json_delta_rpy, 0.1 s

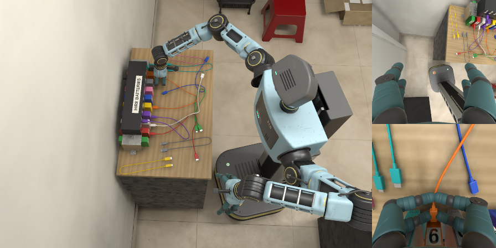R 452 -492 814, 5 -1 -100, 27 96 0, 0, tips 19 -5 108, 19 6 108, -19 10 107, -19 -12 107. L 341 228 1154, 29 -21 -93, -21 -97 15, 112, tips 19 66 131, 19 -66 131, -19 -66 131, -19 66 131. Base. Camera 522 477 2435, -8 -39 -92, -97 22 -1

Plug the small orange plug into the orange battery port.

{"right": {"position": {"x": -1.4, "y": 0.5, "z": 0.2}, "thumb": {"thumb_x": 0.0, "thumb_y": -5.5, "thumb_z": 3.8}, "index": {"index_x": 0.0, "index_y": 5.9, "index_z": 6.2}, "middle": {"middle_x": 0.0, "middle_y": 4.2, "middle_z": 5.1}, "ring": {"ring_x": 0.0, "ring_y": -4.5, "ring_z": 5.5}}}
